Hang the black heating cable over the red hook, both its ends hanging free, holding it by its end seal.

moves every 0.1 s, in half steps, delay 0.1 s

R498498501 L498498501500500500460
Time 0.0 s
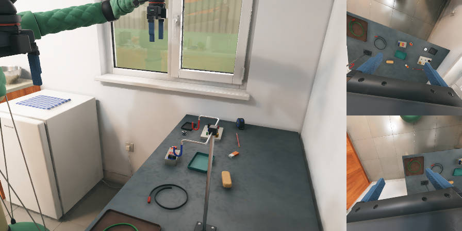C523 R412544384500600500524500597110e313507308 L481528523500600500524500597110e406498623

L497504497500498500460
L496514491500492500460
L497532481500486500460
L496550468500478500460
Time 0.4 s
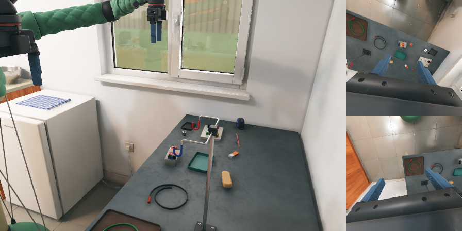C523 R412544384500600500524500597110e313507308 L481533520500600500517500599039e407499622

L497568458500472500473
L497580450500468500500e530528458
L496590445500464500500e530530456
L494590445499462498500e531534454
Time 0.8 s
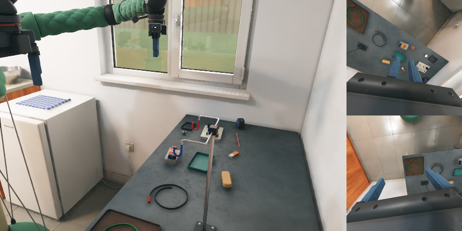C523 R413544384500600500524500597110e313507308 L481550509500600501493499600022e411504617

R496496501 L494592445499462498500e531540452
L495588447498464499500e533542447
L496588445500464500500e531542446
L495590447500462500500e532542440
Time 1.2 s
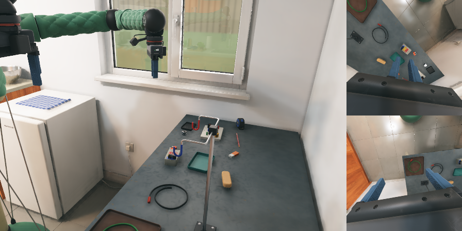C523 R412544384500600500524500597110e313507308 L481567499500600500470500595022e416511609

L496590445500462500500e531542438
L497588448498462499500e528546439
L496592445498462499500e527552439
L497586448499464498500e525548438
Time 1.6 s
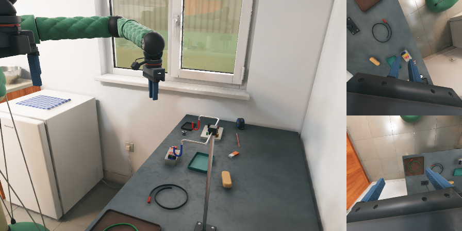C523 R413544384500600500524500597110e313507308 L480589485499600500442499581022e421520599

L495590447501464498500e524546432
L495590447500464500500
L496590445498462499500
L497588448498462499500
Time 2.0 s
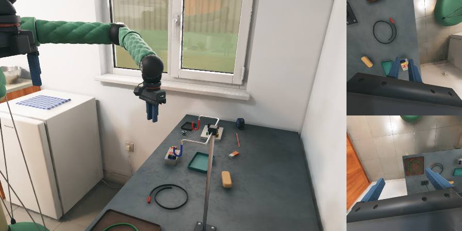C523 R412544384500600500524500597110e313507308 L480608474500600500422500563022e425529588

L496592445499462498500e516554424
L495590447501464498500
L497586448501464498500
L496592445498464499500
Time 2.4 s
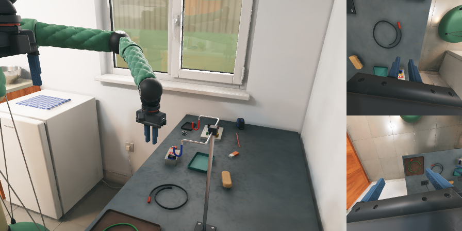C523 R412544384500600500524500597110e313507308 L480626463500600501410499543022e427539575

L497588448498464499500e503562420
L495590447498466499500e499562417
L497588448501468498500e496562414
L495592449501470498500e492568411
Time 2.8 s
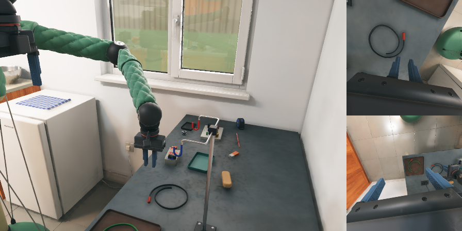C523 R412544384500600500524500597110e313507308 L480645452499600500402499519022e427550561

L496584453501474498500e490564414
L496570460498480499500e487556424
L497554470498486499500
L497538479499490498500
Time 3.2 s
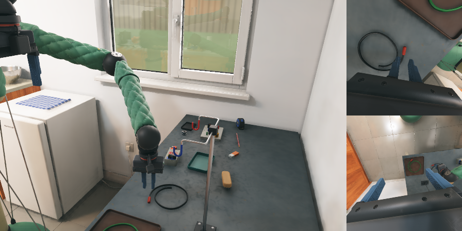C523 R412544384500600500524500597110e313507308 L479661442499600500400499504022e425560549

L499520489499494498500
hold
L498498501500498500500
hold
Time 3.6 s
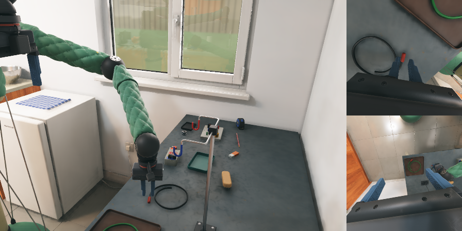C523 R412544384500600500524500597110e313507308 L479664441500600500400500501022e424562547

hold
L499504504
L498512506
L497522505
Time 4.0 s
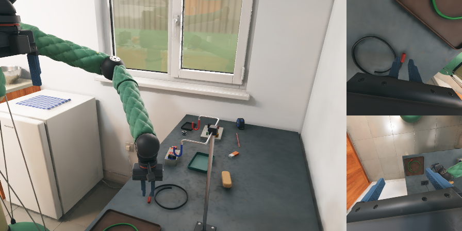C523 R412544384500600500524500597110e313507308 L479666441500600500400500500022e424563547

L497528505500498500500
L497530505
L497524505
L497520505e493518471
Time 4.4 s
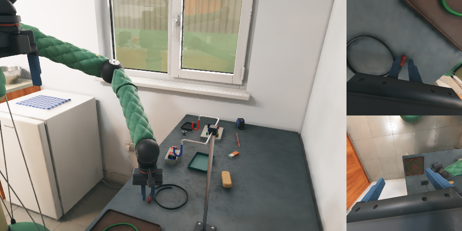C523 R412544384500600500524500597110e313507308 L479673442500600500400500499022e423567546

L497512503501498498500
L498504501501498498478
hold
hold
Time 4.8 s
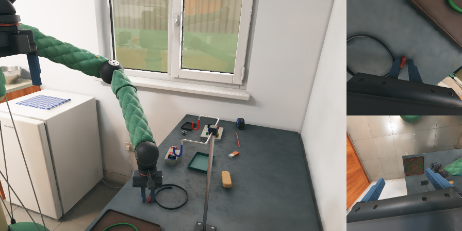C523 R412544384500600500524500597110e313507308 L478673442500600500400500499011e423567545

L499506502
hold
L501496502
L503484505501502498500
R499496504 L507460506501504496500
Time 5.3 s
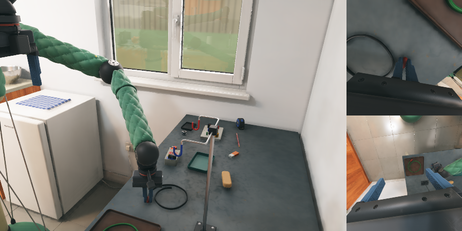C523 R413544384500600500524500597110e313507308 L479673442501600501400501499010e423567545

L506434508504506493500
L507412512507510487500e515448500
L506398516509514482500e517436507
L502398517512518478500e515434506
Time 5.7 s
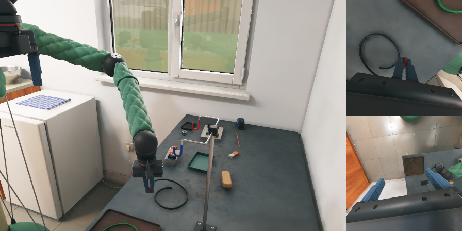C523 R412544384500600500524500597110e313507308 L481657444510599504401509506010e426555550

L497408518514522477500e511440505
L493418517515522475500e510444501
L493422517515522473500e508442500
L493424517515522473500e506446502
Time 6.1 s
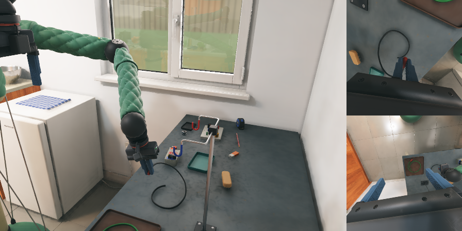C523 R413544384500600500524500597110e313508308 L480637447531594512407528526010e429540555

L492424516515522473500e504448501
L490424516515522473500e503448497
L490424516515522473500e503448497
Re512508503 L492428514513522474500e501452498
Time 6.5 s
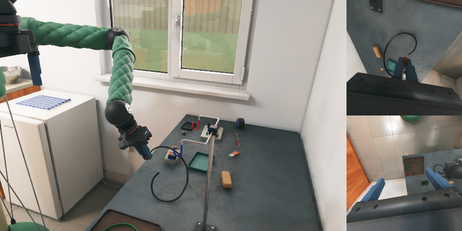C523 R412544384500600500524500597110e313507308 L479624450549586514418540541010e430527558

L494436513513522474500e501474502
L501436511515522473500e500490508
L499448512515522473500e498500506
Re511506505 L502454509513522473500e501500502
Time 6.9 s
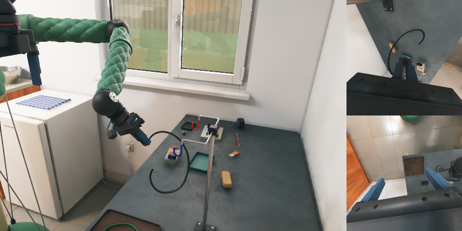C523 R412544384500600500524500597110e313507308 L478612452566574513434548558010e429521561

Re511496505 L507454506513524473500e500510508
Re513492506 L509460504513524473500e501510504
Re512506503 L511474507515522473500e499518502
L514476502513522473500e501526504
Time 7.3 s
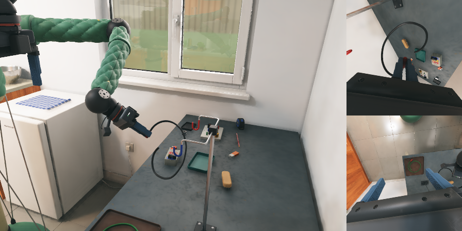C523 R412544384500600500524500597110e313507308 L480604452581559507455552572010e429521565

L516480500513522473500e501526504
L516484500514522471500e501510498
Re515506506 L519480499514522471500e501494490
Re515504506 L523480498513524473500e501502496
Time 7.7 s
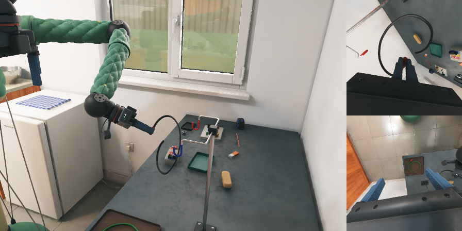C523 R413544384500600500524500597110e313507308 L484601452591541499478551583010e429522566

L528480495513524474500e501522504
L535482495513524473500e501528504
L541480492513522473500
Re515506506 L547480488513522473500e500514492
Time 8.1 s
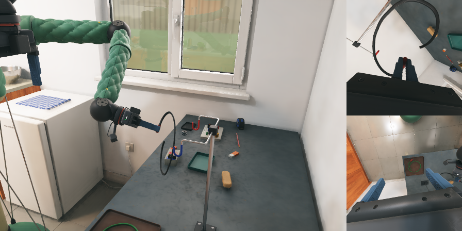C523 R412544384500600500524500597110e313507308 L492597450596524486502544590010e429523569

Re514504504 L550478484513524473500e501528498
L547482488513522474500e499530502
L540484490512520476500
L534486490509516480500
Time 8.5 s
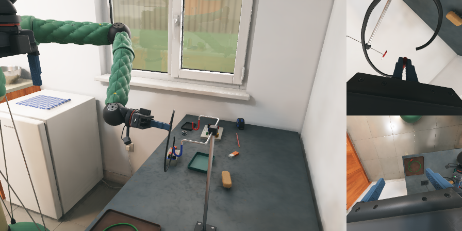C523 R412545384500600500524500597110e313508308 L502595447596508473523533592010e428526570

L527482493508514484500
L518488496505510489500
L513490499504508493500e503504482
L506494500502504494500e504502478
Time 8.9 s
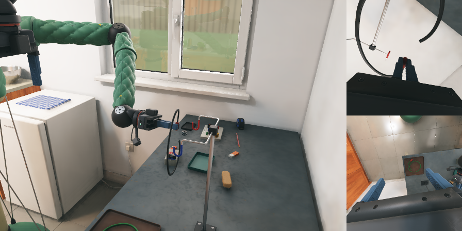C523 R412544384500600500524500597110e313508308 L507592445594501466533526591010e428525570

Re515500506 Le501508482
L499500502500500500500
hold
hold
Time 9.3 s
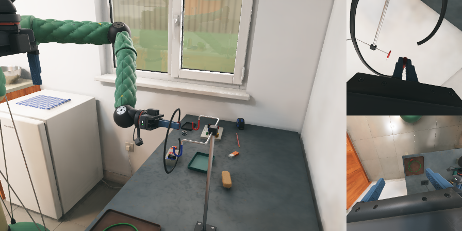C523 R412544384500600500524500597110e313507308 L507592445594500465534525591010e429525569

hold
hold
hold
hold
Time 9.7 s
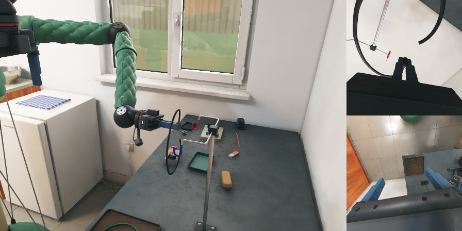C523 R412544384500600500524500597110e313507308 L507592445594500465534525591010e429525569

hold
hold
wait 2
L509498496
L525498490
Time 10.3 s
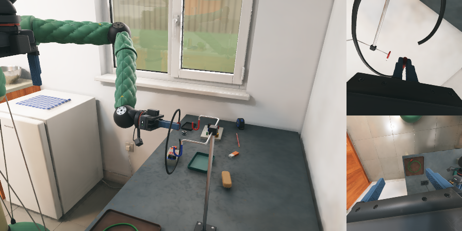C523 R412544384500600500524500597110e313507308 L508592444594500465534525591010e429525569

L542500482
L553502479e503552466
Re515502506 L553512479
L546524483
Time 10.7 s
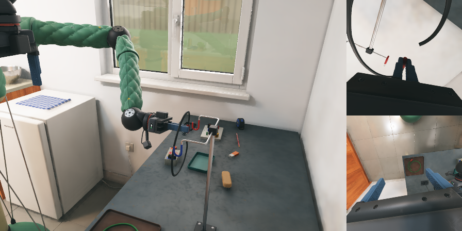C523 R413544384500600500524500597110e313508308 L520595439594500465534526591010e429532564

L527532491
L505554503
L501554521498500501500
L506550539494500500500e494548498
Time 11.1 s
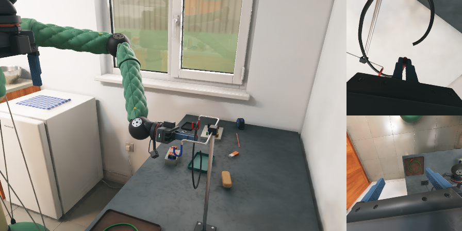C523 R412544384500600500524500597110e313507308 L522604439594500465533526591010e429539561

L512550557489500503500e493546513
L511552559486500507500e487566526
L507558543480498511500e482588520
L500566516477498515500e483588495
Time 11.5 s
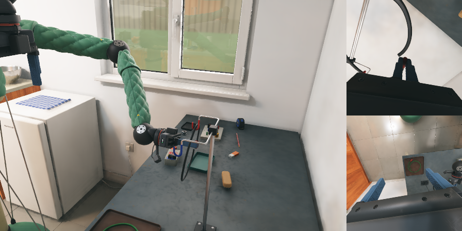C523 R412544384500600500524500597110e313507308 L525615449594502466531537588010e426550568

L496564499476498514500e483582479
L494560492475498516500e479592478
R498498501 L490558489473496516500e473598478
R497496503 L491546485473496516500e469596477
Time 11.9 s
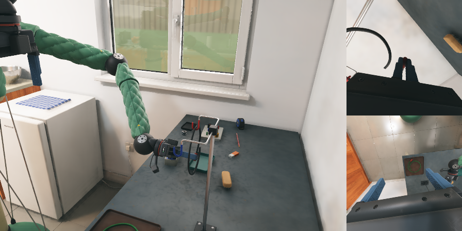C523 R412544384500600500524500597110e313507308 L524630447594507467523557579010e422567568

L489532479473496516500e470586471
L488520474475496516500e474576464
L488514468476494514500e474568458
L488510466474494514500e471570455
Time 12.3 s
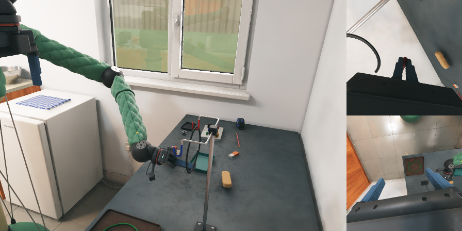C523 R412544384500600500524500597110e313507308 L523635442594512469514571569010e416582565

L488510466473494516500e469570454
L488510466473494516500e467568452
L488510466476494514500e466562448
L486510467476494514500e465560445
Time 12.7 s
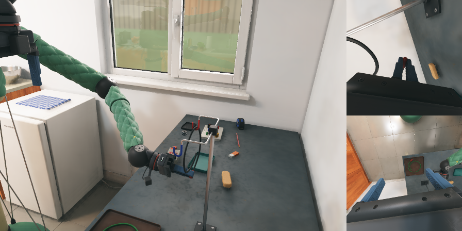C523 R412544384500600500524500597110e313507308 L520638433594518470501585553010e410595559

L486510465473494516500e464558441
L488508466474494514500e461558438
L489500470473494509500e460554440
L489490472470496504500e458552441
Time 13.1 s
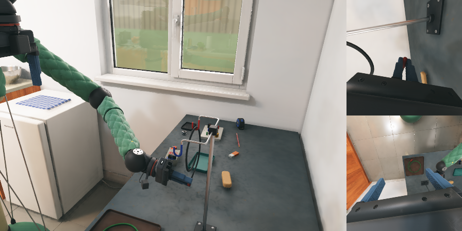C523 R412544384500600500524500597110e313507308 L519640427593521471492592538010e402607551

L492478477469496498500e455552443
L494470482470494494500e454550440
L496466484471494492500e453548436
L495466486471494492500e455540434
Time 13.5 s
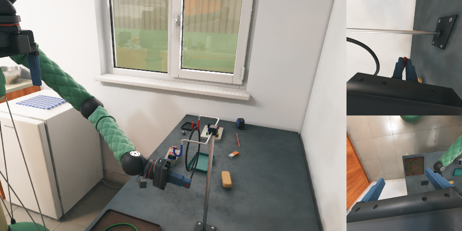C523 R412544384500600500524500597110e313507308 L518634422595512470493599515010e392618542

L495468486471496492500e456534432
L494468484473496491500e440542414
L495474488479496492500e433542408
L493482494485496494500e443530417
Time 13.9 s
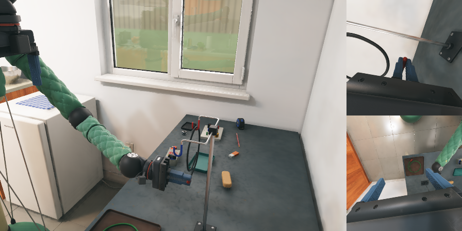C523 R412544384500600500524500597110e313507308 L517630419596503471496600499010e379628529

Le471510445
hold
hold
hold
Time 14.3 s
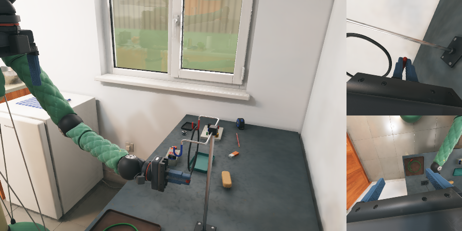C523 R413544384500600500524500597110e314507308 L517629419596501472498600496010e374631524

hold
hold
hold
L495490503
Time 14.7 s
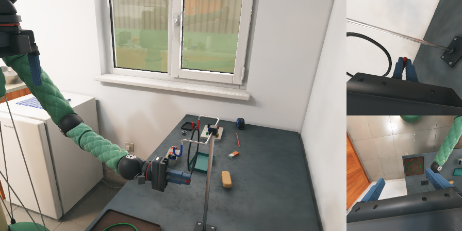C523 R412544384500600500524500597110e313507308 L517629419596501472498600496010e374631524

hold
hold
hold
hold
L497496503500500500515
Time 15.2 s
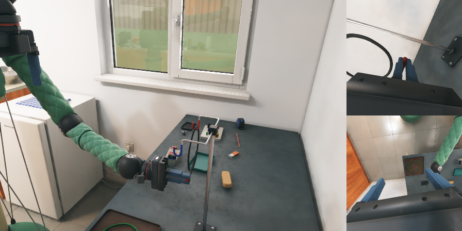C523 R412544384500600500524500597110e313507308 L517628419596501472498600496010e374631525

hold
hold
hold
L495494505
L481494508e481508478
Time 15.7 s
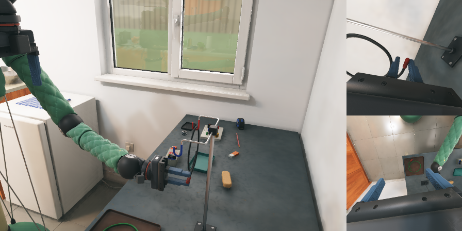C523 R412544384500600500524500597110e313507308 L517628419596501472498600496025e374631525

L466496512e454524471
L445496514e430538467
L430488521498500499540e416544467
L417480526498500499540e407546475
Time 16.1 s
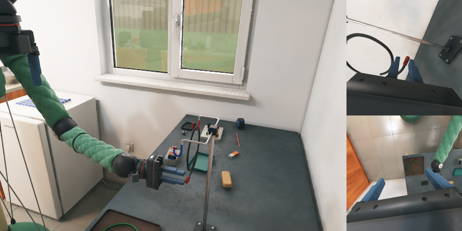C523 R412544384500600500524500597110e313507308 L508628421596501472498600496025e359640521

L416474529500500500540e424536497
L422472529500498500540e448528515
L438476525501498498540
L454482517501500498540
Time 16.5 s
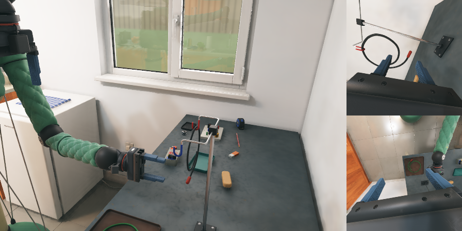C523 R412544384500600500524500597110e314507308 L492623426596502472497600496077e345647525

L471486509498500499522
L484492504498500499500
hold
hold
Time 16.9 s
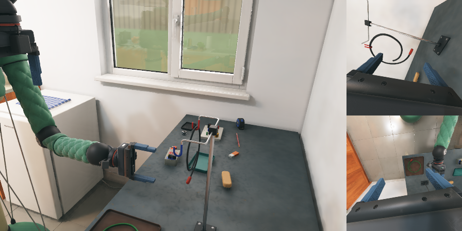C523 R412544384500600500524500597110e314507308 L487622427596501472498600496110e342649527

L499496504
hold
hold
L499496504
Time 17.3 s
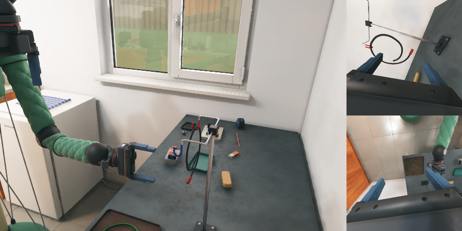C523 R412544384500600500524500597110e314507308 L487622428596501472498600496110e342649527

L501498504
hold
L499496504
hold
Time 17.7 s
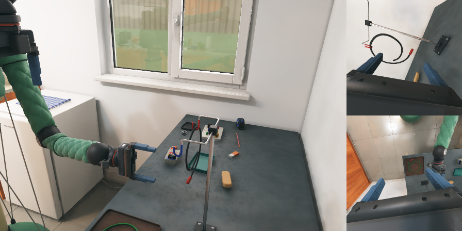C523 R412544384500600500524500597110e314507308 L487622428596501472498600496110e342649527

hold
hold
hold
hold
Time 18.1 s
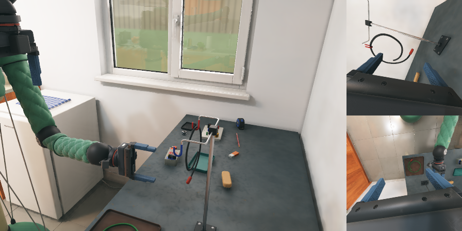C523 R412544384500600500524500597110e314507308 L487622428596501472498600496110e342649527

hold
hold
hold
hold
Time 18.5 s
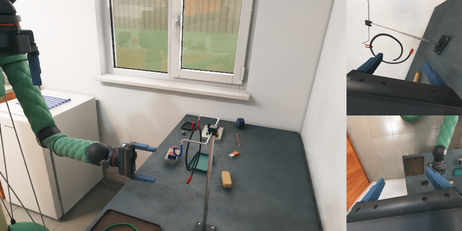C523 R412544384500600500524500597110e314507308 L487622428596501472498600496110e342649527

done
